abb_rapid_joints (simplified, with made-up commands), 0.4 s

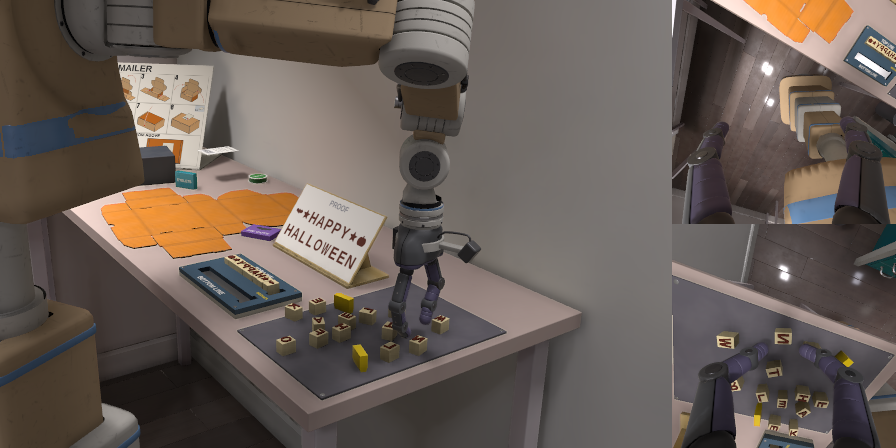R joints 86 77 -116 99 -59 -6 -57, 278 -508 46, 0 0 -100, -98 20 0, 35, tips 0 -26 146, 0 26 146. L joints 134 31 -93 125 -83 41 -84, 282 201 368, 0 0 -100, 0 -100 0, 126, tips 0 75 146, 0 -74 147. Torso joints 567. Base. Camera -636 -821 515, 85 41 -32, 44 -90 1
T_ROB_R: MoveAbsJ [85.6,77.0,-116.0,99.3,-59.4,-6.0,-57.2], v10, fine, tool0;
T_ROB_R: g_MoveTo 35.5;
T_ROB_R: Set_thumb [0.0,-26.4,145.8];
T_ROB_R: Set_index [0.0,25.6,146.4];
T_ROB_L: MoveAbsJ [133.8,31.4,-93.4,125.5,-83.4,41.1,-84.4], v10, fine, tool0;
T_ROB_L: g_MoveTo 126.1;
T_ROB_L: Set_thumb [0.0,74.6,146.0];
T_ROB_L: Set_index [0.0,-74.1,146.5];
Set_torso [566.8];
Set_base [0.0,0.0,0.0];

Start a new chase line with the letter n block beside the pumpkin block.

T_ROB_R: MoveAbsJ [84.8,77.2,-116.3,98.1,-58.2,-6.0,-59.3], v30, fine, tool0;
T_ROB_R: g_MoveTo 35.7;
T_ROB_R: Set_index [0.0,26.3,146.4];
Set_base [0.0,-0.1,0.0];
